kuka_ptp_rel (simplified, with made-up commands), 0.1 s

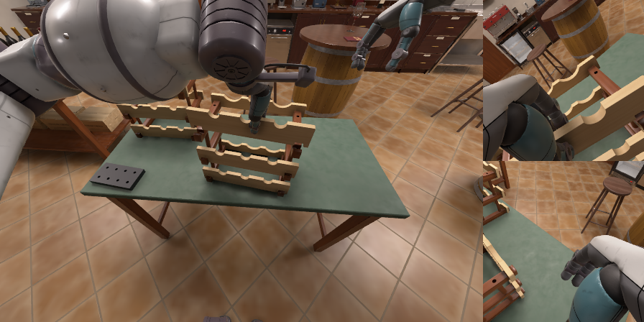R joints 131 58 -84 87 105 -84 20, 745 -322 420, -36 18 -92, 91 31 -29, 85, tips 21 5 153, 30 110 155, 6 110 154. L joints 117 37 -76 133 61 -97 81, 572 -2 320, 3 1 -100, -98 18 -3, 8, tips 21 -43 153, 30 -71 154, 6 -72 154. Torso joints 443. Base. Head 5 50. Camera 211 7 593, 64 5 -77, 8 -100 0

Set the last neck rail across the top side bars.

R: PTP_REL {A1 -0.38, A2 1.78, A3 0.66, A4 2.58, A5 -0.96, A6 1.52, A7 -2.84}
R: GRIP(84.4)
L: GRIP(0.0)
